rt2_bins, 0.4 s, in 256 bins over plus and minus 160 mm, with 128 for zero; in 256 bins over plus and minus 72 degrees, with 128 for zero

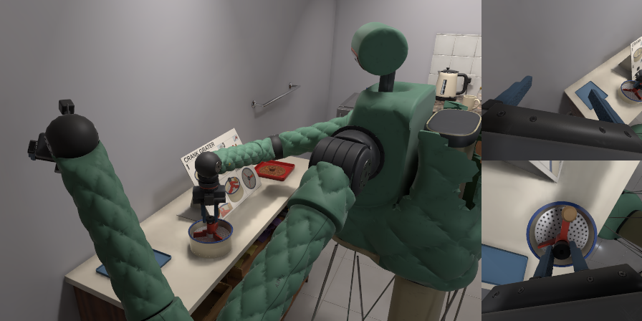R 542 206 116, 0 0 -100, -77 -63 0, 30. L 568 671 496, 80 -31 -51, -53 -78 -35, 110. Camera -222 1087 834, 53 -75 -39, -81 -58 0

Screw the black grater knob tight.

0 128 127 128 128 128 106 150 128 127 128 128 128 128 0
